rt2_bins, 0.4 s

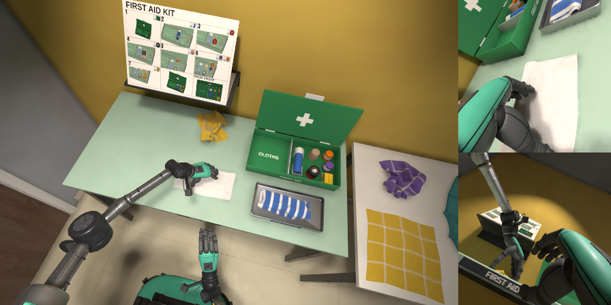R 412 -57 25, 92 34 -19, 18 6 98, 54, tips 15 12 124, 21 81 125, 4 82 125, -13 82 121, -28 84 109. L 644 6 21, 1 -1 -100, -60 80 -1, 96, tips 15 12 123, 21 -104 125, 4 -106 125, -12 -107 122, -28 -104 102. Base. Camera 271 -148 1019, 48 7 -87, 23 -97 5

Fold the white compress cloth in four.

0 128 128 128 128 128 128 112 128 128 128 128 128 128 128 128 128 128 128 128 128 128 128 128 128 123 128 128 128 0 128 128 128 128 128 128 128 128 128 128 128 128 128 128 128 128 128 128
